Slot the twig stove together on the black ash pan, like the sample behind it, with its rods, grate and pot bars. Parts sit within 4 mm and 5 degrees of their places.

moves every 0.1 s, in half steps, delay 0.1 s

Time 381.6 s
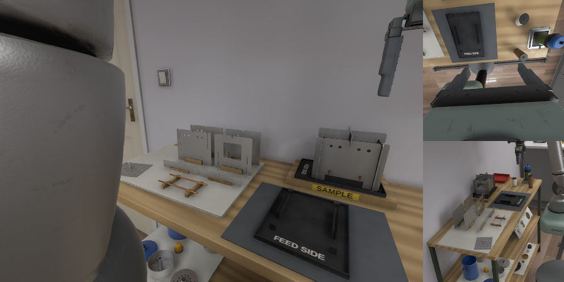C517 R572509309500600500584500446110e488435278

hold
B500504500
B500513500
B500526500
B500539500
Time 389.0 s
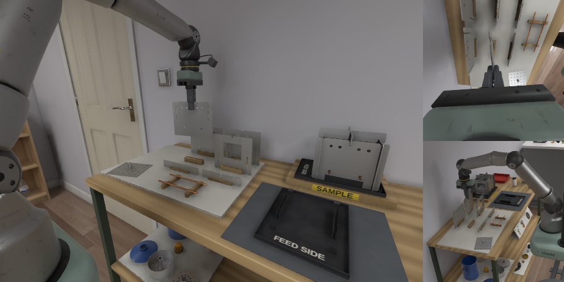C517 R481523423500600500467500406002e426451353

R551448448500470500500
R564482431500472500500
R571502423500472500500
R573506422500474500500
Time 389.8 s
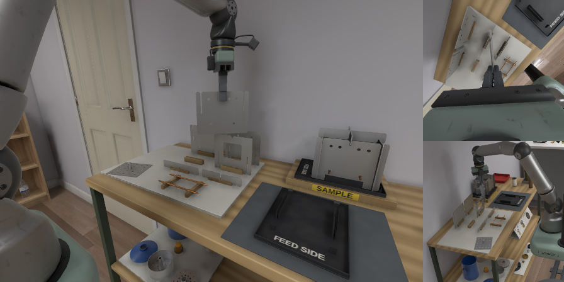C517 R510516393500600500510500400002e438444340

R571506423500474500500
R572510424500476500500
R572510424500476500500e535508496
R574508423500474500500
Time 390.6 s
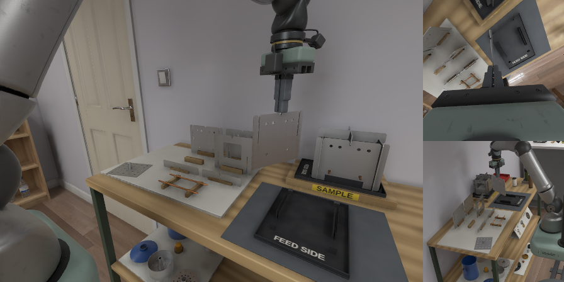C517 R542520359500600500547500412000e455446334

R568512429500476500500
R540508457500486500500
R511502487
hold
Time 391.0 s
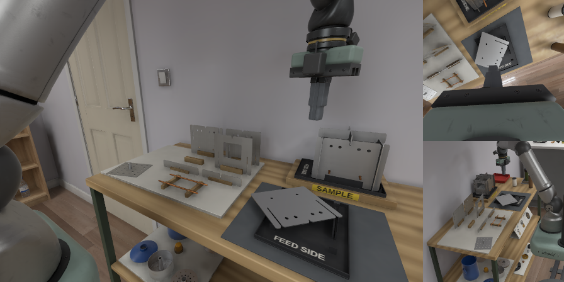C517 R553522347500600500559500419000e465449332

hold
hold
R494518494512504505510
R492536486525508511516
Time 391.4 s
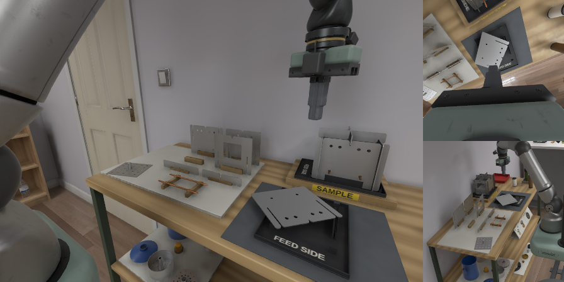C517 R553523347500600501559501419000e465449332

R492542482529510514500
R489542485530512513509
R487542485531512514500
R489542481531510514507
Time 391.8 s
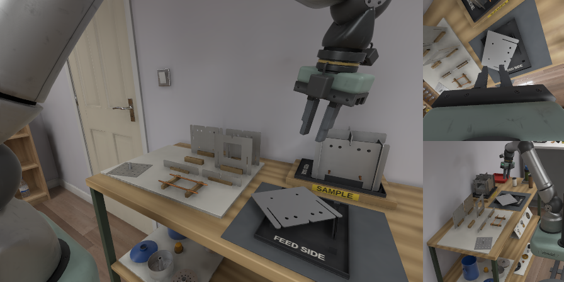C517 R550532343491597523551525417025e469449326

R490550478529510514500
R487558473528510512509
R486560471528510512500
R488558470530512513508
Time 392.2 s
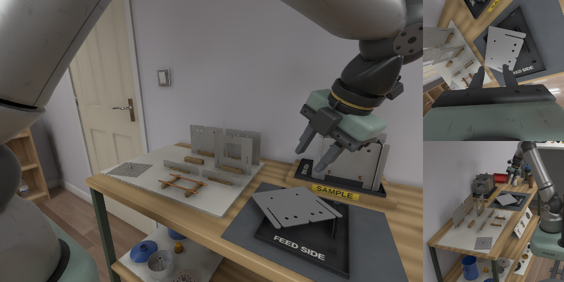C517 R548544338484588545541547422041e475451320

R490554474530512513500
R490548478529510514508
R490540483529510514500
R494534485531512514509
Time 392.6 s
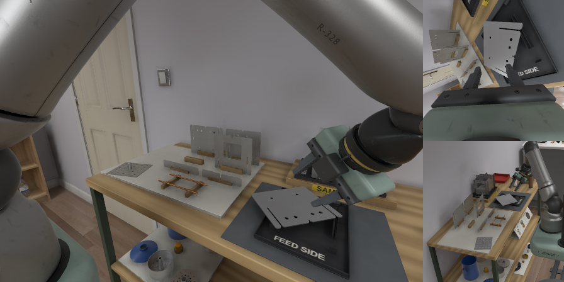C517 R545554333481576563530565431057e485457313

R496524489531512514500
R496518493530510513504
R496512498528510512500
R500512500526510513500e529532481
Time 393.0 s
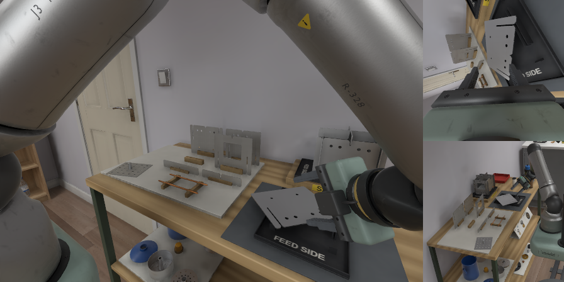C517 R544560331480554582516584448070e494464305

R501520502519508510500
R501528502512504505500
R500518500
R500506500
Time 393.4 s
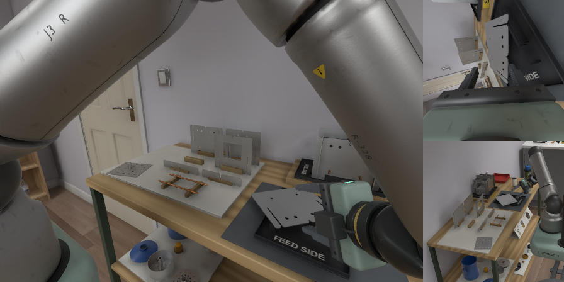C517 R544565331482542589508591459070e500471302

hold
hold
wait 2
R498500501
hold
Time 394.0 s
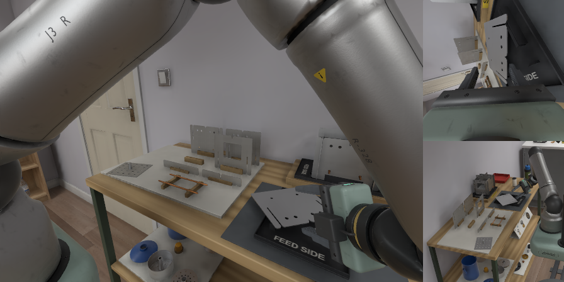C517 R544565331482542589509591459070e500472301

hold
hold
R499504510
R497508518
R496510521
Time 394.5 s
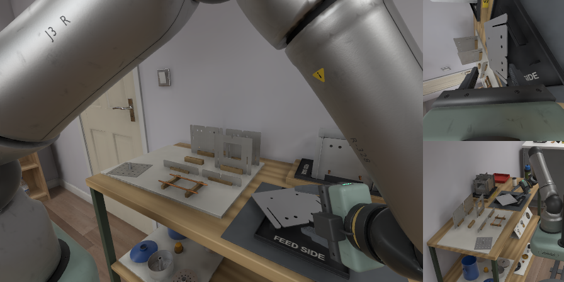C517 R544565332482542589509591459070e500472302

R497510518
R497510518
R497508515
R499504510
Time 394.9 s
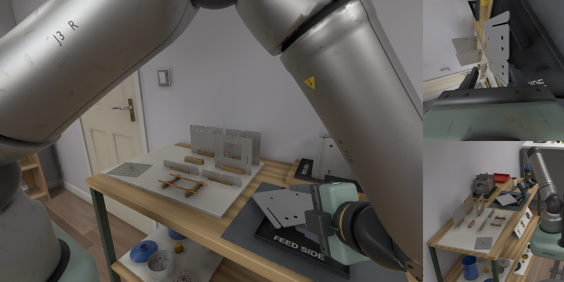C517 R543567336481542589509591459070e500472304

R499502503500500500491
hold
R501502497500500500489
R501502497
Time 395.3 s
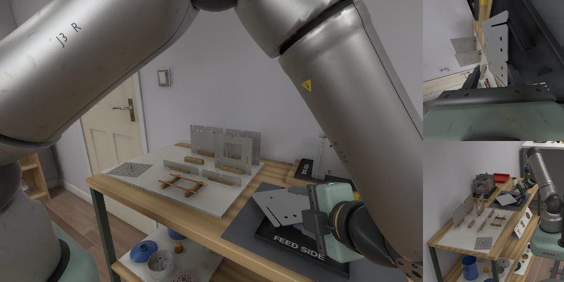C517 R543568337482542589509591459061e500473304

R500502496500500500490
R500502496
R502502496500500500491
R502502496
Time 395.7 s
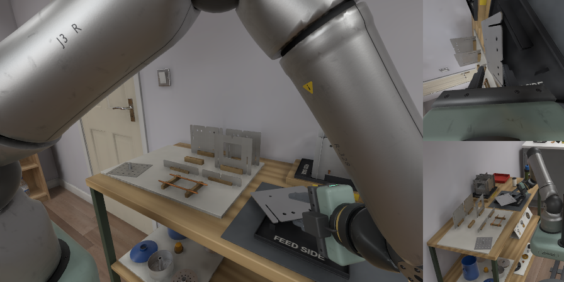C517 R543569337482542589509591459042e501473304

R501504497500500500490
hold
R501502497500502500490
R500502496
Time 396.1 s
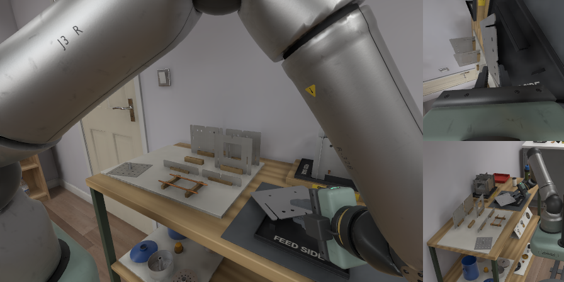C517 R543569336482542589509591459023e501474304

R501502497500500500500
R499502498
hold
R500500500
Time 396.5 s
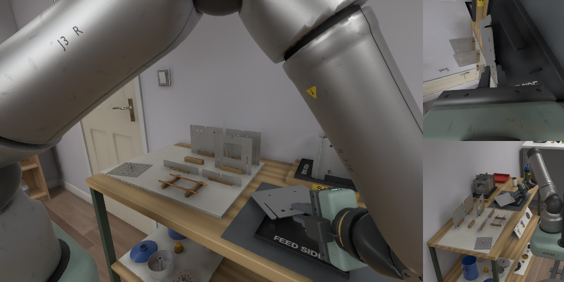C517 R543570336482542589509591459014e501474303

R500500500500500500486
R500500500
hold
hold
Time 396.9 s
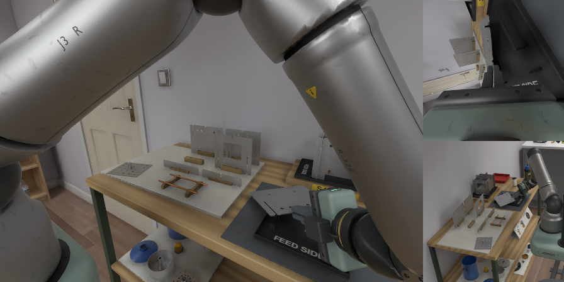C517 R543570335482542589509591459003e501474303

R501498502
R500476507
R496458514
R497468511
hold
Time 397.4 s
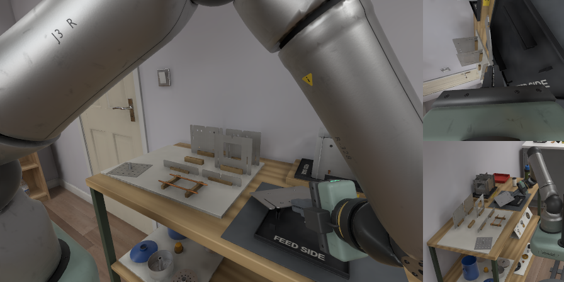C517 R543566337482542589509591459002e499471304

hold
hold
R500486507485500497500
R496474514469500495500
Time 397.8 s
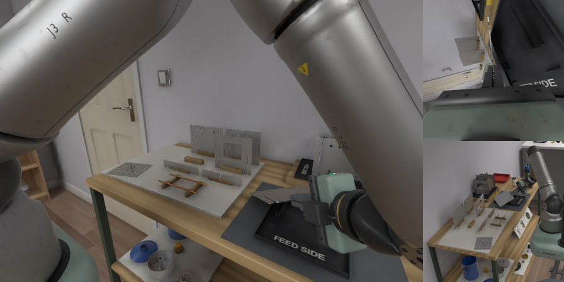C517 R543564337482542589509591459002e498470304

R494468517464500493500
R496468516467500494500
R498468520467500494500
R497468523464500493500
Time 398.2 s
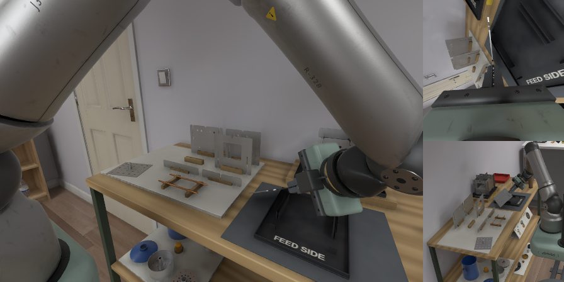C517 R542557341484563576513578438002e487459312

R495468524466500492500
R495466524466500492500
R495466524466500492500
R494466526468500493500
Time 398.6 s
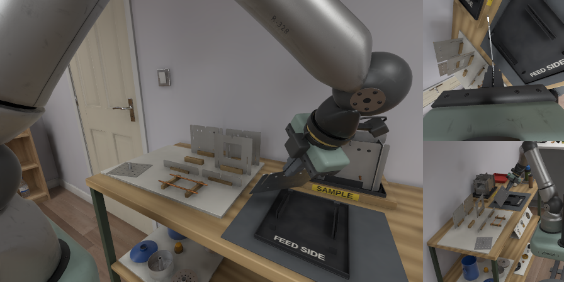C517 R541552346487580559516560422002e474451319

R494470526474500494500
R496474521478500494500
R498484513488500495500
hold
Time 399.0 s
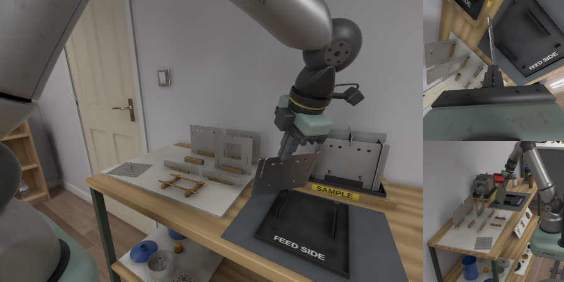C517 R540544351492593537518537409002e465447324

hold
hold
hold
hold
R502486499503514501500
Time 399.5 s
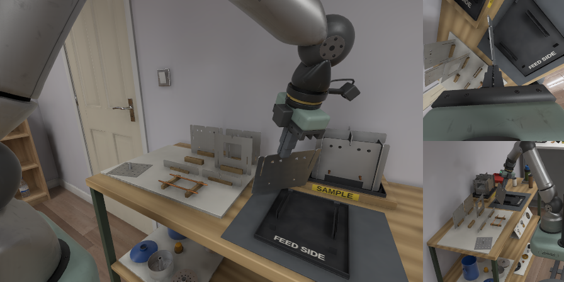C517 R540544352493593535519536409002e464447325

R503474501503530501500
R503470501500534500500
R503474501500534500500
R502478499502534499500e473488501
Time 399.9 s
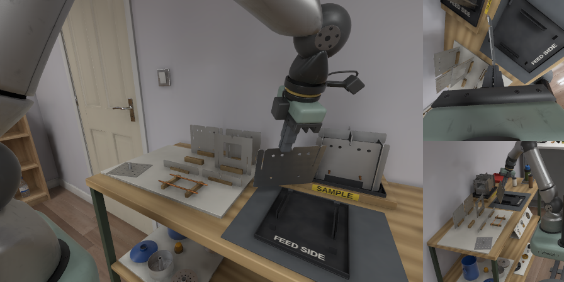C517 R540540352499593536502536407002e460444324

R503482498502534499500e474490503
R503488501500534500500e478492499
R503490498500534500500
R502492499500534500500
